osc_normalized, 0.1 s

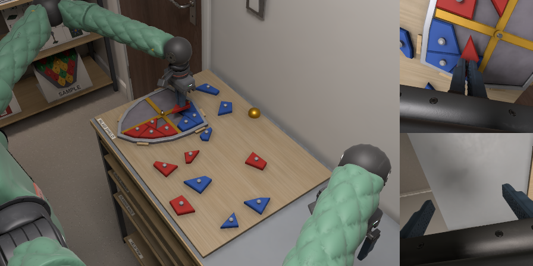R 622 -581 272, 0 0 -100, 0 100 0, 110. L 712 154 86, 0 -1 -100, -6 100 -1, 6. Base. Camera 82 -834 1084, 42 58 -70, 81 -59 -1

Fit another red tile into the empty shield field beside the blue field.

[0.000, 0.000, 0.000, 0.000, 0.000, 0.000, -1.00, 0.055, 0.126, -0.007, 0.005, -0.011, 0.112, 1.00, 0.000, 0.000, 0.000]
